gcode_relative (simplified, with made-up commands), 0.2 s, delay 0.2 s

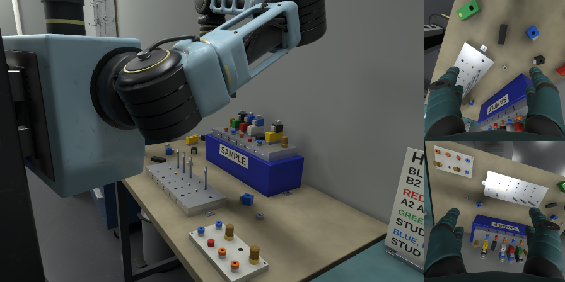R 411 2 1182, 0 0 -100, 0 100 0, 112, tips 19 -66 131, 19 66 131, -19 66 131, -19 -66 131. L 498 310 1039, 2 -18 -98, 93 37 -5, 112, tips 19 66 131, 19 -66 131, -19 -66 131, -19 66 131. Base. Camera -158 -541 1288, 70 65 -30, 69 -73 2

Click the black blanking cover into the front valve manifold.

T2 G91 G1 X-0.4 Y2.9 Z0.2 A0.8 B0.3 C-0.3 S111.7
